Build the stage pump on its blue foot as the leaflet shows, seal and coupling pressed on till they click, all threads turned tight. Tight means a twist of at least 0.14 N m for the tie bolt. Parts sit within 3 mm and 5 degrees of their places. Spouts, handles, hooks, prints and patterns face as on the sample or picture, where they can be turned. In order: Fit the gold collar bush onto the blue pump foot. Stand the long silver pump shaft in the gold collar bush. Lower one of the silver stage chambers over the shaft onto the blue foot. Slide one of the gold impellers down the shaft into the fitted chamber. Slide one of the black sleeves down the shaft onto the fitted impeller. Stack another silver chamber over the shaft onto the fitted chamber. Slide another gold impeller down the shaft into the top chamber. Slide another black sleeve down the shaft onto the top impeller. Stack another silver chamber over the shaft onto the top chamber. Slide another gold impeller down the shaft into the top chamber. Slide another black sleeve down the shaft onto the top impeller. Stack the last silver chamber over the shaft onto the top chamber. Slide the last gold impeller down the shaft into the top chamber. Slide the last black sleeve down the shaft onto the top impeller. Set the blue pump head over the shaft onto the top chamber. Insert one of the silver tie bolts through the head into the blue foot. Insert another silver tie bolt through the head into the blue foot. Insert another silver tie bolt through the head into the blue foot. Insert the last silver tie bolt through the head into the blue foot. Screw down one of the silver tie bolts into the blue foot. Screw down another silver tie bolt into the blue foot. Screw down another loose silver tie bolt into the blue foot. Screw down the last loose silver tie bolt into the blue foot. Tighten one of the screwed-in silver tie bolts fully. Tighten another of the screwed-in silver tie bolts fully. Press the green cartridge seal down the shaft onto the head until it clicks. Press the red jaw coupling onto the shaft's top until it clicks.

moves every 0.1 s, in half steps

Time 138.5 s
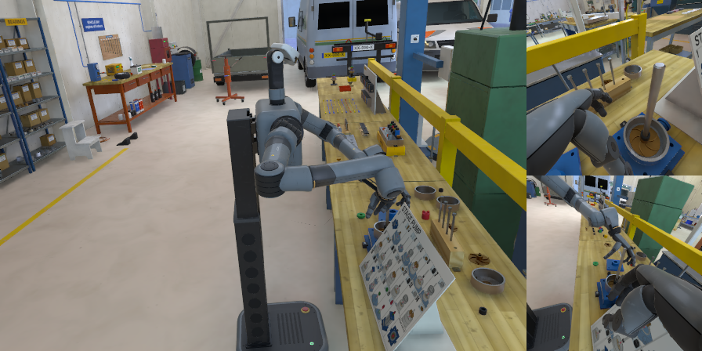C522 R582663548466590526561501579024t517527624i525567624m506567625r487540566e498612514 L619690614475590464408490538096t517529613i531378612m506389615r483406616e569640723

Li501489492m500472493
Lt500505495m500488494
L500500500m500493497r499489494
B500500501
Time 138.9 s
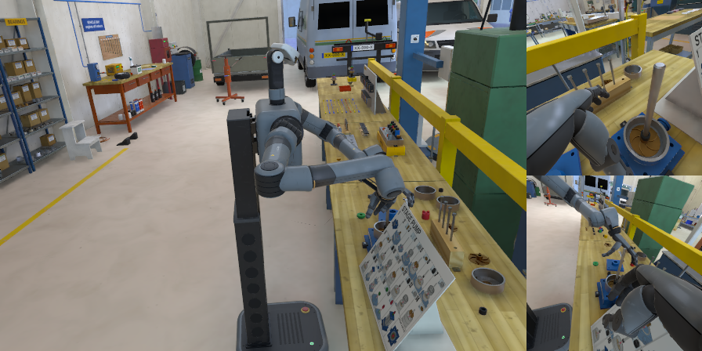C522 R582663548466590526561501579024t517527624i525567624m506567625r487540566e498612514 L619690614475590464408490538096t517537606i532370606m506369608r480373606e569640723

B500500510
B500500524
R501500503 L501500503 B500500534
L502500505 B500500530
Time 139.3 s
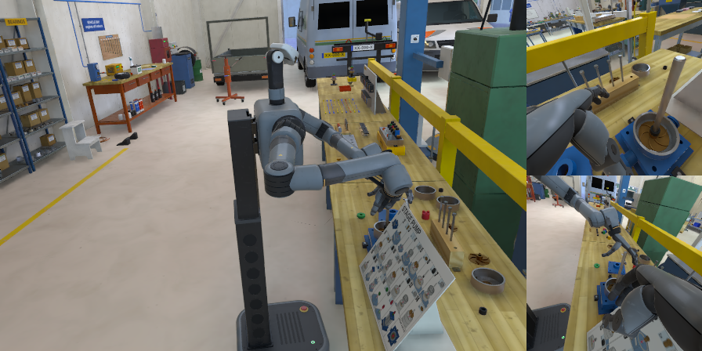C522 R588663554464590523555500583024t517527624i525567624m506567625r487540566e505612515 L621690623478590462406490531096t517537606i532370606m506369607r480369604e564640727

hold
R498498499 L499500497 B500500502
B500500498
B500500501
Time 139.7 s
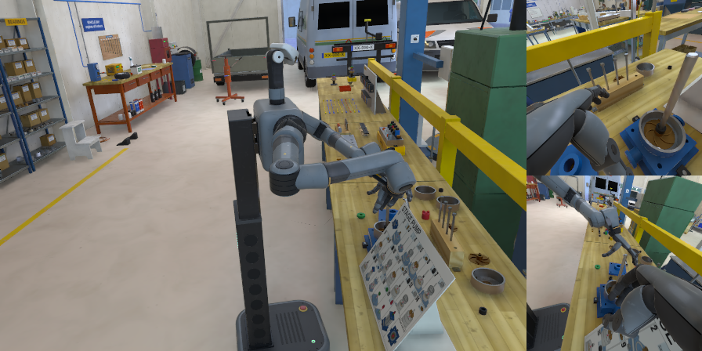C522 R589663555464590523554500584024t517527624i525567624m506567625r487540566e509612515 L621690625478590462405490530096t517537606i532370606m506369607r480369604e562640729

B500500505
B500500509
B500500511
B500500512
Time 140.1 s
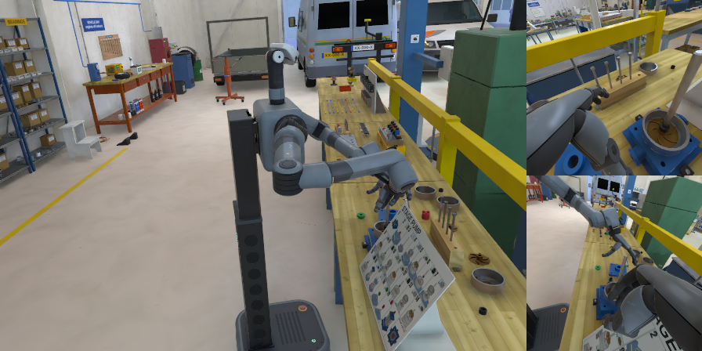C522 R592663558463590522552501585024t517527624i525567624m506567625r487540566e511612515 L622690628479590461404490528096t517537606i532370606m506369607r480369604e560640731

B500500513
B500500514
B500500515
B500500516
